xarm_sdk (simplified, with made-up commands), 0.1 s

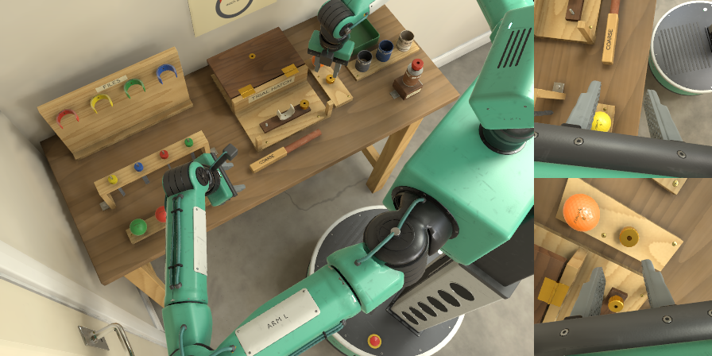R 504 -162 98, 0 0 -100, -94 -33 0, 42. L 462 266 163, -5 -57 -82, -93 33 -18, 50. Base. Camera 101 572 1261, 25 -30 -92, -76 -65 0
right.set_servo_cartesian([504.3, -162.0, 98.0, 179.8, 0.1, -70.8])
right.set_gripper_position(325)
left.set_servo_cartesian([461.5, 266.5, 162.8, -167.9, -32.6, -116.4])
left.set_gripper_position(385)
base.move(0.0, 0.0, 0.0)

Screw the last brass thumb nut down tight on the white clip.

right.set_servo_cartesian([505.2, -178.9, 93.3, 179.8, 0.1, -54.8])
left.set_servo_cartesian([461.5, 266.5, 162.6, -167.9, -32.7, -116.4])
base.move(-0.1, -0.2, 0.0)
